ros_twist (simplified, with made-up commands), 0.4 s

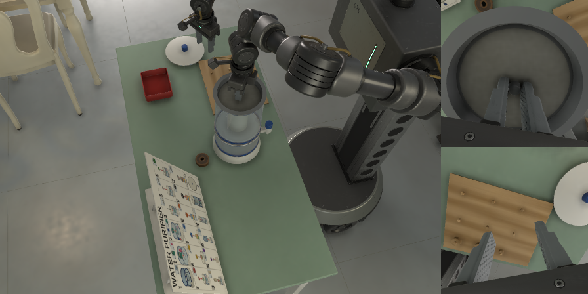R 540 -305 938, 0 0 -100, 49 -87 0, 50. L 499 10 1032, 0 0 -100, -57 -82 0, 16. Camera 750 748 2077, -12 -47 -87, -97 25 0

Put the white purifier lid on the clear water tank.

right_twist: {linear: {x: 0.044, y: -0.141, z: -0.107}, angular: {x: 0.01, y: 0.01, z: 0.08}}
right_gripper: {position: 0.044}
left_twist: {linear: {x: 0.000, y: 0.061, z: 0.089}, angular: {x: -0.05, y: -0.09, z: 0.02}}
left_gripper: {position: 0.051}
